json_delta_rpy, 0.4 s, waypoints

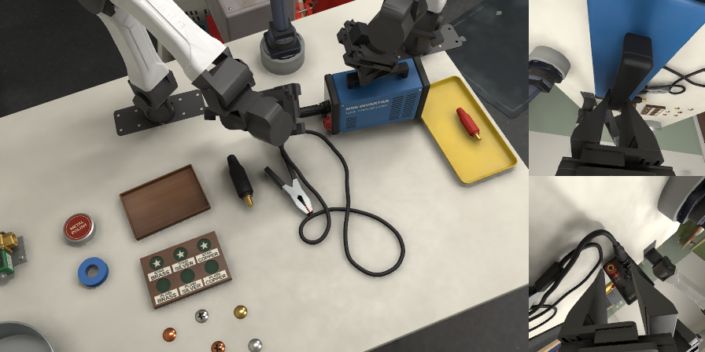R 199 -60 76, -26 69 -67, -86 15 49, 41. L 208 104 143, -7 -49 -87, 99 -11 -2, 20. Camera 777 -206 971, -45 8 -89, 27 96 -6

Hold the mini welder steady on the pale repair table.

{"right": {"position": {"x": -4.8, "y": 2.3, "z": 3.1}, "rotation": {"roll": 0.1, "pitch": -0.2, "yaw": 0.5}}, "left": {"position": {"x": -2.5, "y": -13.1, "z": 16.5}, "rotation": {"roll": -3.1, "pitch": -0.6, "yaw": 0.2}, "grip": 0.13}}
